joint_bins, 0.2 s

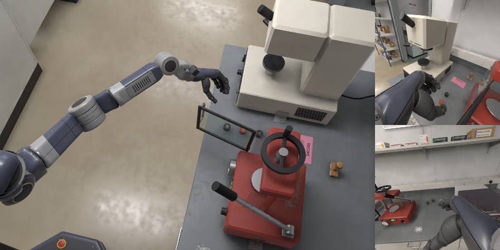R joints 36 105 -45 127 72 -99 120, 391 -24 1341, 30 62 -73, 94 -32 11, 96, tips 15 -12 123, 21 106 124, 4 106 125, -13 107 122, -28 104 102. L joints 66 82 -48 24 82 -54 13, 587 709 1157, 56 -37 -74, -56 -83 -2, 40, tips 15 -20 125, 21 -74 125, 4 -74 126, -12 -75 122, -27 -77 110. Torso joints 681. Camera 608 5 2260, -9 45 -89, 97 22 2

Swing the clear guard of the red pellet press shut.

128 128 128 128 128 128 128 255 128 128 128 128 128 128 128 128 128 128 128 128 128 128 128 128 115 125 141 119 141 149 105 128 128 128 128 128 128 128 128 128 128 128 128 128 128 128 128
